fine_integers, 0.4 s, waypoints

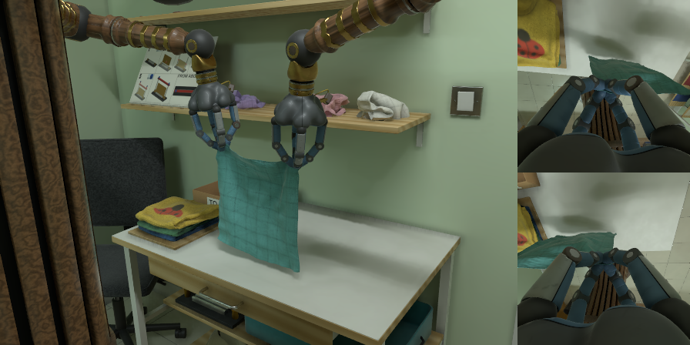R 553 -134 329, 11 16 -98, -78 -59 -18, 3, tips 0 -13 176, 9 -2 174, -1 10 174, -10 0 175. L 558 129 344, 9 -11 -99, 80 -59 14, 0, tips 0 12 177, 10 3 176, 0 -7 174, -13 -2 177. Base. Camera -357 -725 617, 76 59 -28, 61 -79 -4
55311,-13362,32859,-26462,13044,-450,329,0,-1263,17581,931,-228,17447,-78,1026,17389,-980,-17,17495,55790,12868,34388,26835,13461,467,0,0,1221,17715,994,284,17591,-27,-702,17368,-1285,-207,17683,0,0,0

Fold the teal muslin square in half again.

55204,-13545,32893,-27221,12769,-515,0,0,382,16485,-1489,4,15629,-35,-1339,15743,1537,4,15610,55297,12998,32909,27246,12658,475,0,0,-756,16328,-1708,28,15565,-16,1674,15571,1769,47,15496,2,0,1
